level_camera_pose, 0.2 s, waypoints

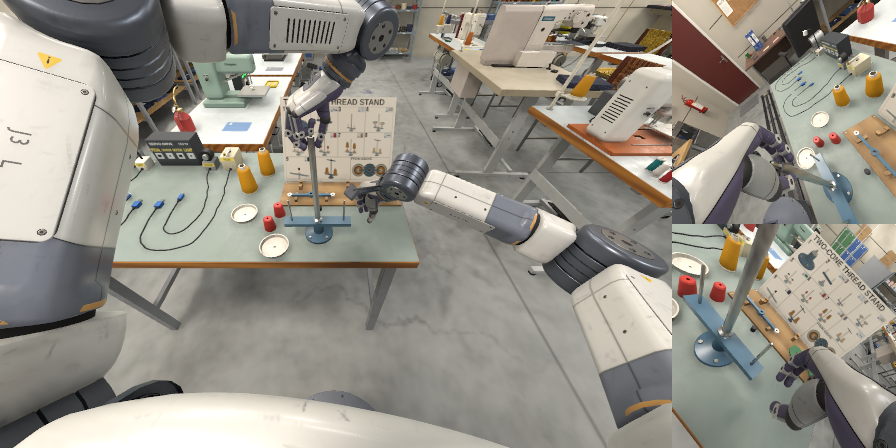R 88 456 451, 0 100 0, -29 0 96, 28, tips 15 25 124, 24 69 126, 6 68 125, -10 40 66, -21 39 60. L -56 246 464, 0 100 0, 100 0 6, 15, tips 15 -31 125, 24 -61 126, 6 -62 126, -10 -41 66, -21 -39 59. Camera 558, 0 74 67, 100 0 0
R522614363500600500471500596028t500500500i500500500m500500500r500500500l500500500 L486561366500600500600500506015t500500500i500500500m500500500r500500500l500500500

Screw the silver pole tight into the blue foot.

Rl500500499 L486561366500600500595500532010t500501500i500507499m500506500
